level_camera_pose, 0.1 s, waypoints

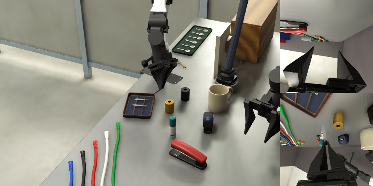R 46 1033 1524, 21 76 -62, 78 26 58, 8. L 360 1042 1220, -60 44 -67, 72 -7 -69, 75. Camera 1162, -2 57 82, 100 4 0
R512758631521576438578526558008 L590760555440544433572493431075

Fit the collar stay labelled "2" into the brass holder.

R518754632534549419589512544000
